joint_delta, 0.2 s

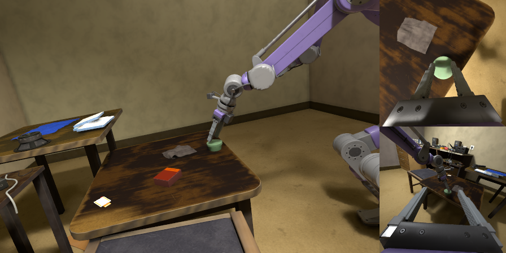R joints 35 33 151 88 85 76, 431 -244 250, 62 77 -17, 78 -62 7, 80. L joints -12 59 114 12 49 153, 697 -27 57, 44 -28 -85, -54 -84 0, 40. Torso joints 101. Camera 613 852 363, 19 -94 -27, -98 -15 -16

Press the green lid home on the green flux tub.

L500505503500500500492
